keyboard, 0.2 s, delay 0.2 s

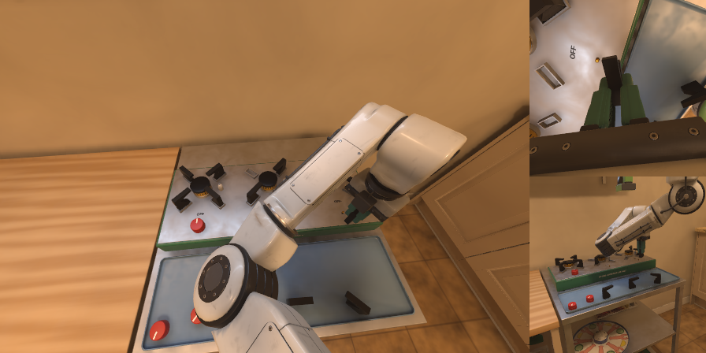R 225 408 183, 0 100 -1, 54 -1 -84, 14. Base. Head 10 54. Camera 1328, 0 81 59, 100 0 0

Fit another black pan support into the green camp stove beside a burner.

> a23 f8 w36 q7 x14
